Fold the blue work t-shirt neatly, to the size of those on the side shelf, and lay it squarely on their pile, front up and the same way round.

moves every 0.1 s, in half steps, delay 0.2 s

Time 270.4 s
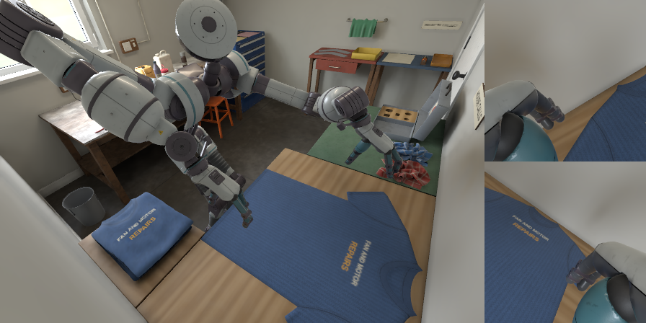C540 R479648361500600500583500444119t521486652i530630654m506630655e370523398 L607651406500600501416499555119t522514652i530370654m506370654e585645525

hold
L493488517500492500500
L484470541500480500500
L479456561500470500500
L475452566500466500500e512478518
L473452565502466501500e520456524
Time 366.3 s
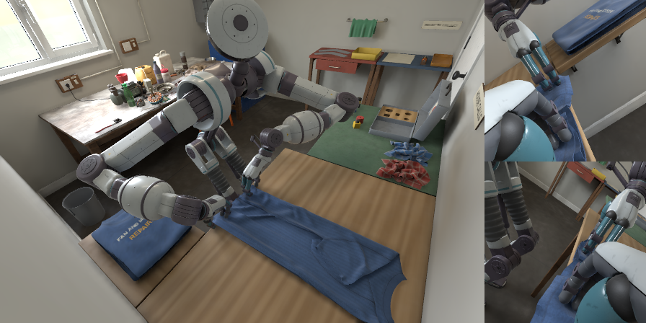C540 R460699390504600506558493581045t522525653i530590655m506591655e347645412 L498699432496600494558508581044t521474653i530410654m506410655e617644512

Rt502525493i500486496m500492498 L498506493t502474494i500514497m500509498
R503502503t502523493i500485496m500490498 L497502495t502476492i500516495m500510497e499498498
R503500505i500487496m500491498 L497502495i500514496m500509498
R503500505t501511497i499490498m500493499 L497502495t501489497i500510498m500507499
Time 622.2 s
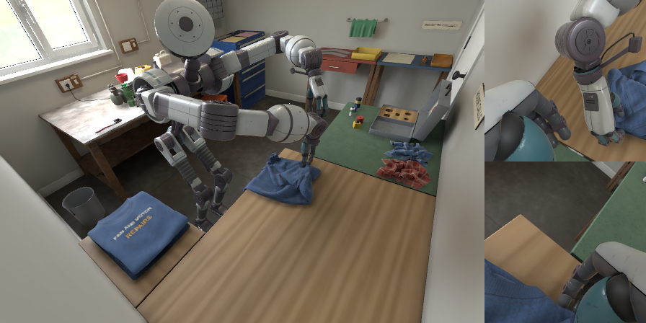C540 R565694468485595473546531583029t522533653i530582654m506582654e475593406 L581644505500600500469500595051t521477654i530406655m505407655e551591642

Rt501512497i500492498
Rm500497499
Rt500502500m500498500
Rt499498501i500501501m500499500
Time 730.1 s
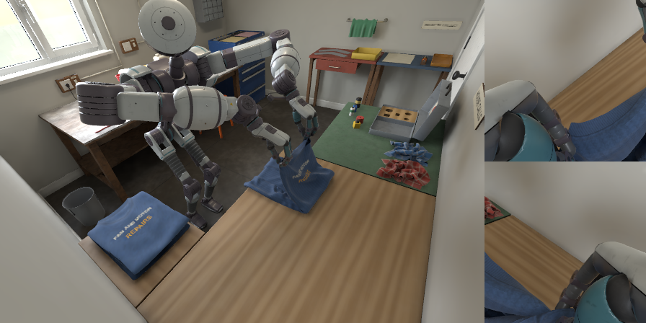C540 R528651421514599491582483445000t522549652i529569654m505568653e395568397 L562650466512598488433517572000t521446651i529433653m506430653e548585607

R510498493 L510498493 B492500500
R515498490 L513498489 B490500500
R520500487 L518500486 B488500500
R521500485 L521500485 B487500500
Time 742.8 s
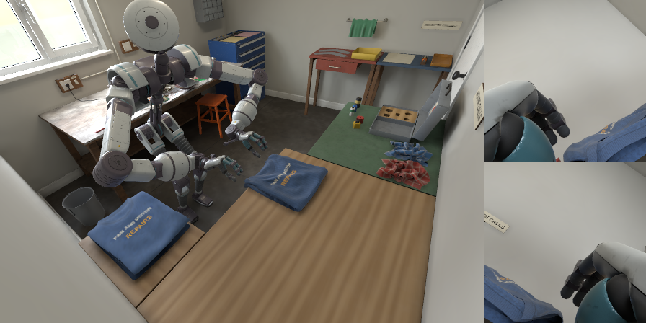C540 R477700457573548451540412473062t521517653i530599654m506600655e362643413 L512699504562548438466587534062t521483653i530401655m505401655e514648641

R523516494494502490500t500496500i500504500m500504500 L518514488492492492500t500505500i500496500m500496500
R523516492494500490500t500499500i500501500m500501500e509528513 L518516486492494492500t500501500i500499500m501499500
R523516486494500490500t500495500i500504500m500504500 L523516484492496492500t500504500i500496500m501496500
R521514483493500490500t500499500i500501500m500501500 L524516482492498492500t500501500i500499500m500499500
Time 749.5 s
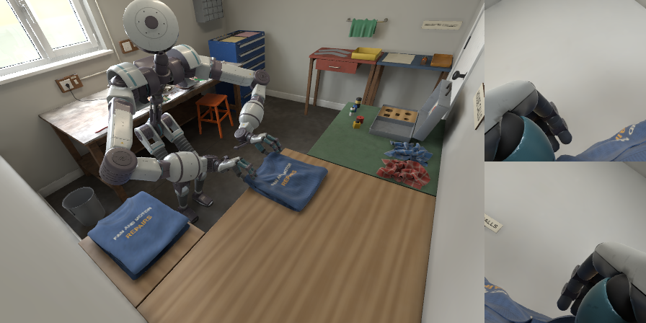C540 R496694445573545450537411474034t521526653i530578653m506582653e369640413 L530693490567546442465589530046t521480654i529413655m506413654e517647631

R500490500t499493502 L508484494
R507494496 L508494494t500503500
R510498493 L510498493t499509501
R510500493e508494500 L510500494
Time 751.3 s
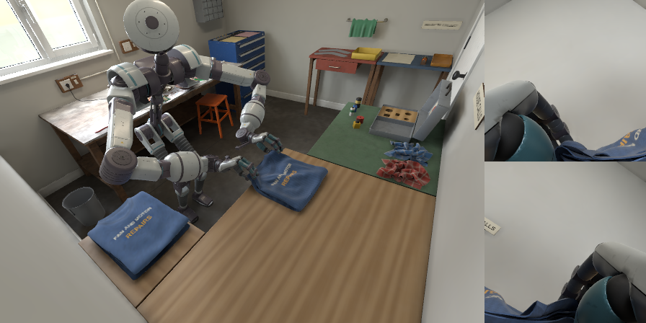C540 R498691444574544449536410475022t522537653i530580654m506579654e369639413 L533691489568544441467590528021t522463653i529422655m506422655e517647631

Rt500504500i500495500m500495500 Lt500495500i500506500m500506500
Rt500505500i500495500m500495500 Lt500495500i500506500m500506500
Rt499505500i500495500m500495500 Lt500495500i500506500m500506500
Rt499505500i500495500m500495500 Lt500494499i500507499m500506499
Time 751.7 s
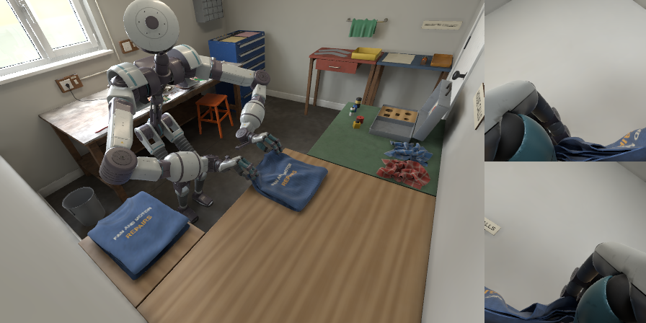C540 R498691444574544449536410475013t522541653i530575655m506574654e369639413 L533691489568544441467590529010t522459653i529427655m506429655e517647631

Rt500506500i500494500m500495500 Lt500493499i500508499m500507499
Rt500507500i500494500m500495500 Lt500497499i500508499
Rt500503499i500492499m500494499 Lt500492498i500506498m500502499
Ri500496498m500493499 Lt501483495i500510496m500504497
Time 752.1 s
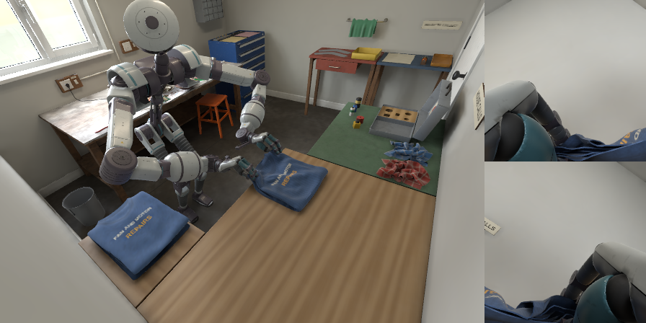C540 R498691444574544449536410475005t521544654i530571655m506569655e369639413 L533691489568544441467590528003t521458654i530432656m506436655e517647631

Ri500497498m500493499 Lt502475492i499513494m500506496
Rt500516496i500492497m500498498 Lt502474492i499512495m500507497
Rt501522494i499487496m500497497 Li499512495
Rt501527492i499484495m501495496 Li500512495
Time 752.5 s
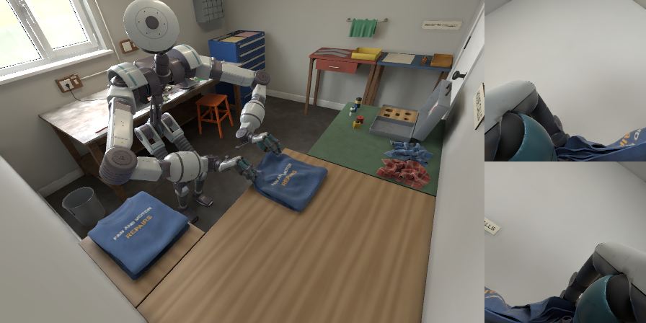C540 R498691444574544449536410475004t522542655i530569655m506564656e369639413 L533691489568544441467590528002t521459655i530437655m506438654e517647631

Lt502473492
hold
R500502500i499484494 L500502500i499513495m501505498
R500504500 L500504500
L500504500
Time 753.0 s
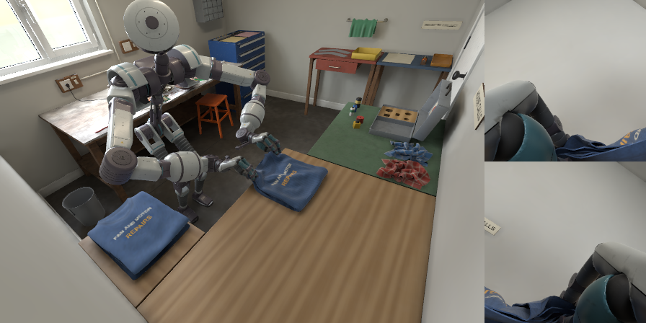C540 R498691444574544449536410475002t522545655i530568656m506566655e369639413 L533691489568544441467590528000t521459655i530437655m505439654e517647631

R500504500 L500504500t502473491
hold
R500504500 L500504500e502496494
hold
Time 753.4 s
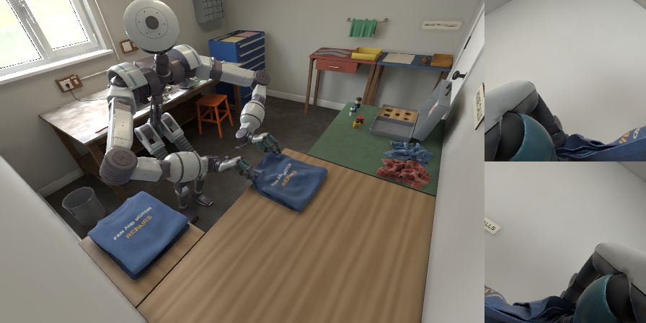C540 R498692444574544449536410475002t522545655i530568656m506566655e369639413 L532692489568544441467590528000t521459655i529436655m506440654e517647631

R500504500 L500502500
L500502500
hold
hold
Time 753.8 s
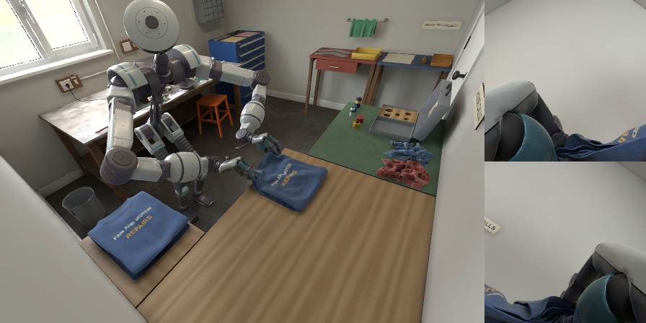C540 R498693444574544449536410475002t522545655i530568656m506566655e369639413 L532692489568544441467590528000t521459655i529436655m506440654e517647630

R502494501501500502500 L500494500501500502500
R502486499505500505500 L502488499505500505500
R502476499506500508500 L502478499506500508500
R503470497507500510500 L502472499509500511500
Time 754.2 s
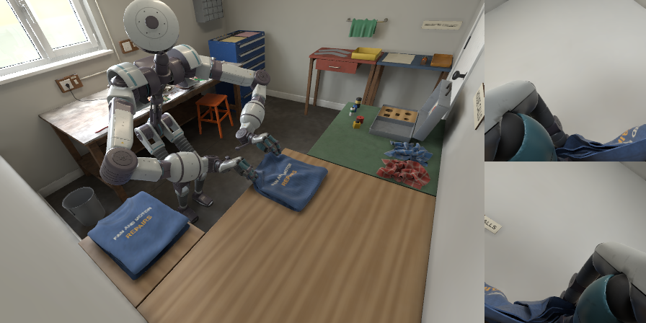C540 R498692444573545449537411475002t522545655i530568656m506566655e369639413 L533692489568545442466589529000t521459655i529436655m506440654e517646630

R505460497508500515500e491458487 L503464497511500513500
R507454498512500518500e494448486 L506454493512500516500
R507446496512500518500e491448487 L506450493514500516500
R507448496512500518500e489448487 L506448493514502516500
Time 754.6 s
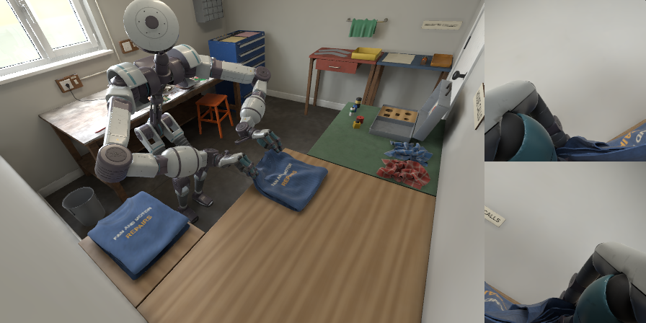C540 R499686443569554452544416470002t522545655i530568656m506566655e367634411 L533686489564554445459584535000t521459655i529437655m506440654e519642632

R507452496510500515500 L506450493513502514500
R507460498511500513500 L506458493511500511500e510458501
R505470497507500510500 L505470495507500510500e507466498
R505478497504500507500 L503478497506500508500
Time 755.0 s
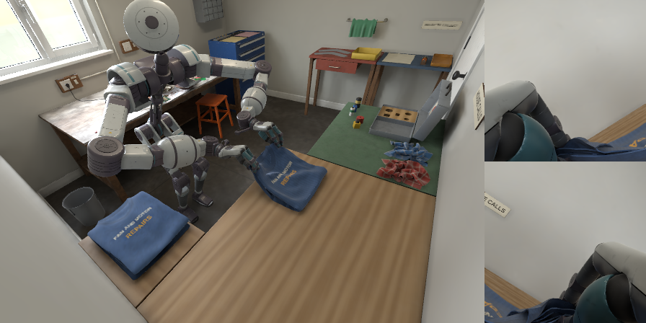C540 R500677443562565457554424463002t522545655i530568656m506566655e366624409 L534677487557565451451576543000t521459655i529437655m506440654e521632634

R502488499
R501494498501500502500 L500496500
hold
R500500500
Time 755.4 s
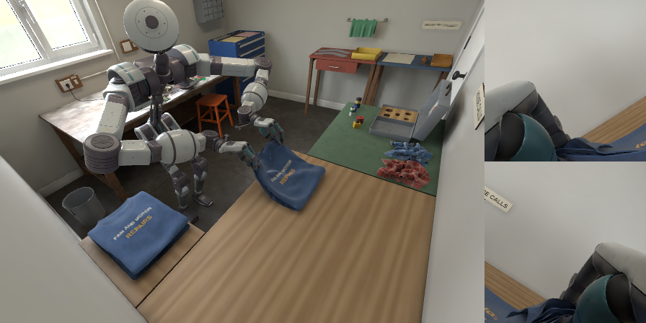C540 R501673442559569459557428461002t522545655i530568656m506566655e365619408 L535673487554570453447572545000t521459655i529437655m506440654e522627633

hold
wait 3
R502492499501500502500 L502492499501500502500
R505484495503500505500 L505482497503500505500
R508470494506500508500 L508470494506500508500
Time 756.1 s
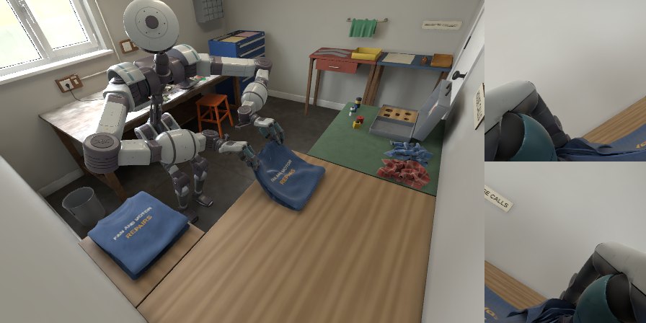C540 R501673442559570459557428460002t522545655i530568656m506566655e365619408 L535673487554570453447572545000t521459655i529437655m506440654e522627633

R510464493507500510500e499462496 L510464493510500509500
R515452490509500513500e501448496 L515454490511500511500e509452490
R518448486510500517500e502444499 L518448488513500514500e510446488
R521444485512500518500e502442499 L521444485514500516500e508442486
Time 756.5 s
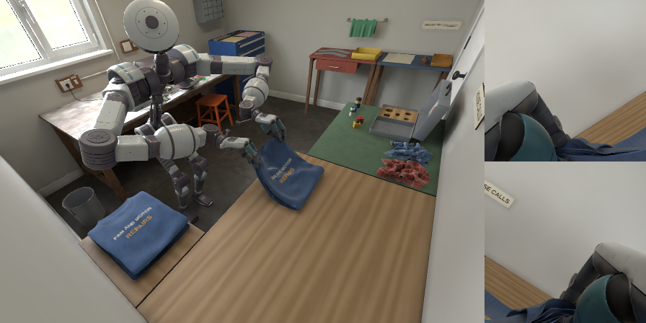C540 R503667441555575462561434457002t522545655i530568656m506566655e365614408 L537667486551575457443566549000t521459655i529437655m506440654e523623633

R521444485514500518500e506444502 L521446485514500518500e506444485
R521446485514500518500e506444502 L523446484514500518500
R523446484512500518500e511444505 L524446482514500516500
R526450482512500518500 L526450480514500516500
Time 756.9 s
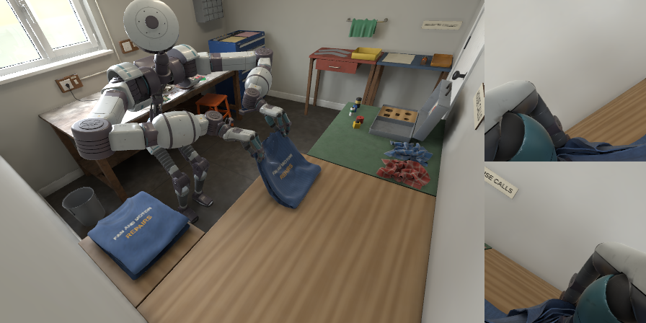C540 R507656438545584469569446452002t522544655i530568656m506566655e366603408 L540656483541584464436555554000t521459655i529437655m506440654e525612630

R531446480512500518500 L529446477514500516500
R529456479513500520500 L531458480516500517500
R531450478512498518500 L531450478514500516500
R529452477512500518500e523454513 L531450480512500516500e502452465
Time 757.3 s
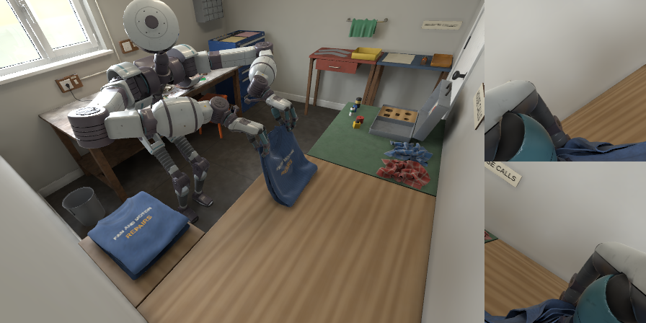C540 R512647434533591477575459448002t522544655i530568656m506566655e369593409 L545647479531591474431541559000t521459655i529437655m506440654e525602626

R529452479512500518500e529454516 L529450479512500516500
R528448481510500515500e529460516 L528450481513500514500
R526446482510500515500e529466516 L526446480513500514500
R523446484510500515500e528464518 L523446484513500514500
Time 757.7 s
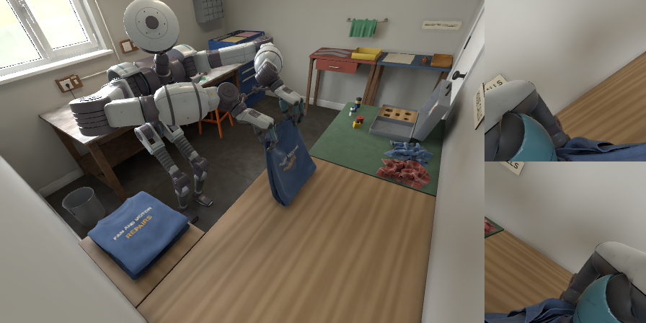C540 R517637430521597485579474445002t522544655i530568656m506566655e374584412 L551637475520596483427526563000t521459655i529437655m506440654e525592619

R521444485510500515500 L521444483511500513500
R516450486507500512500m500493497 L518450488509500511500
R513456489506500510500 L513456489508500508500
R510470493504500507500 L510470493506500508500
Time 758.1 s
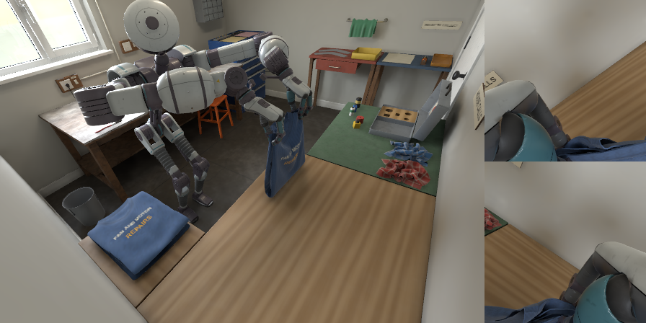C540 R521626427511599493581487443002t522544655i530568656m506566655e380577415 L555626472510599491425514565000t521459655i529437655m506440654e525585611

R507478496505500505500 L508478494505500505500
R505490497 L505488497i500513495
hold
hold
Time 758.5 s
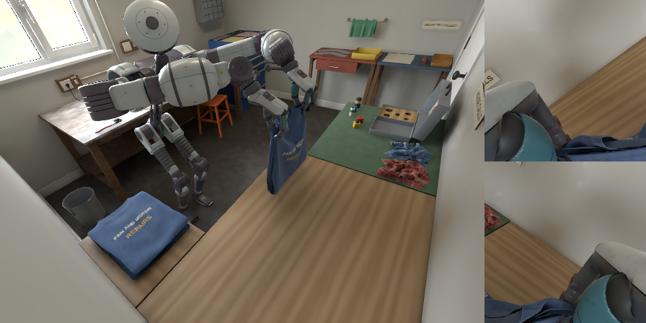C540 R523620426506600496582493443002t522544655i530568656m506566655e384574417 L557620470505600495424507565000t521459655i529437655m506440654e524582606

hold
hold
Lm500504498
hold
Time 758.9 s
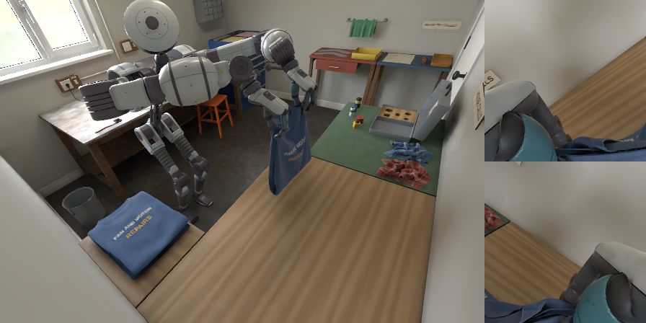C540 R523620426506600496582493443002t522544655i530568656m506566655e385574417 L557620470505600495424507565000t521459655i530437655m506441654e524582605

hold
hold
hold
hold
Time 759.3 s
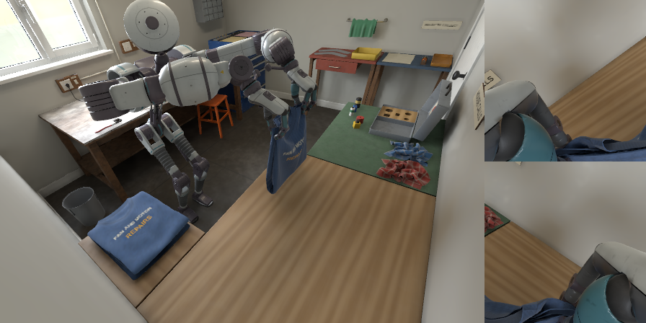C540 R523620425506600496582493443002t522544655i530568656m506566655e385574417 L557620470505600495424507565000t521459655i530437655m506442653e524582605

hold
hold
hold
hold
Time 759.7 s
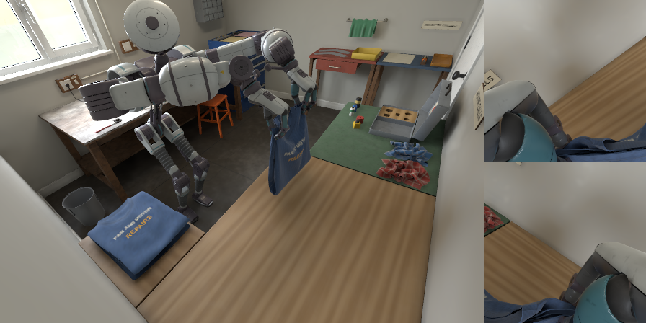C540 R523620425506600496582493443002t522544655i530568656m506566655e385574417 L557620470505600495424507565000t521459655i530437655m506442653e524582605

hold
hold
hold
hold
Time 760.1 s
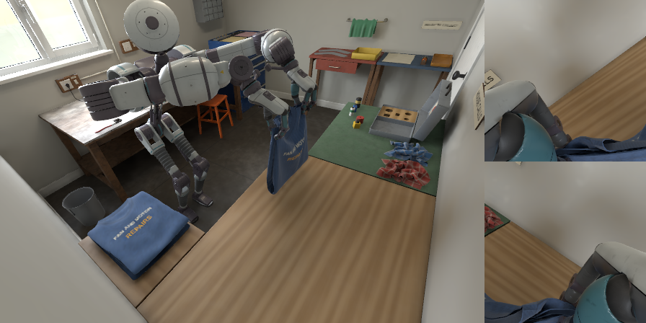C540 R523620425506600496582493443002t522544655i530568656m506566655e385574417 L557620470505600495424507565000t521459655i530437655m506442653e524582605

hold
hold
hold
hold
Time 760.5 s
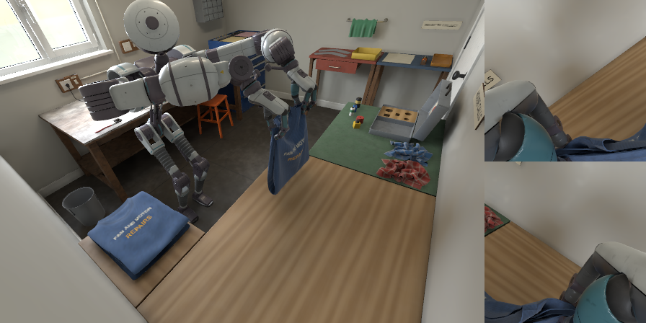C540 R523620425506600496582493443002t522544655i530568656m506566655e385574417 L557620470505600495424507565000t521459655i530437655m506442653e524582605

R494496500500498500500 L493496502
R488494499 L487494503500498500500e498486501
R480490498500496500500 L476490504502496501500
R476486497499496502500 L468486503502496501500
R469484498501494502500 L460486503502494501500
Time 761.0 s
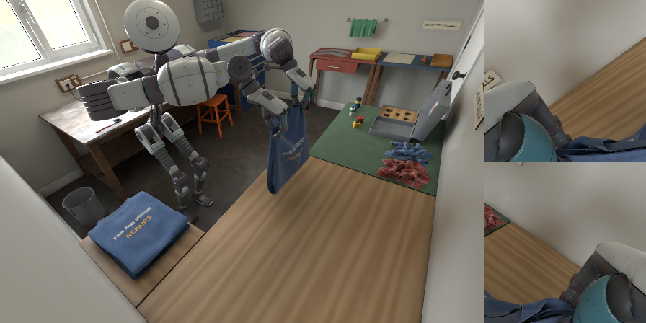C540 R522619425506600496583493444002t522544655i530568656m506566655e383574417 L555619471505600495424507564000t521459655i530437655m506442653e524581606

R466480497502492501500e463492490 L453482503499492502500
R457480496502490501500 L443480505501492502500
R451478497501490502500 L436478507502492501500
R447478496501490502500 L431476508502492501500e493472496
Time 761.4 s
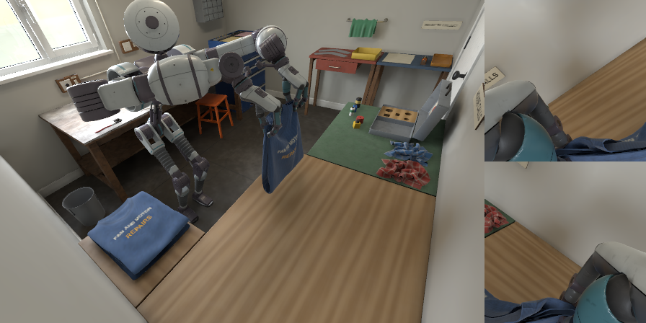C540 R515616425506600497585494448002t522544655i529568656m506566655e377573415 L547616472505600496421506561000t521459655i530437655m506442653e523578606

R447478496501490502500 L432478506501490502500
R449480496501490502500 L432478506503490503500
R451482499501488502500 L432484506503490503500
R451482497501488502500 L432482506501490502500e492476485
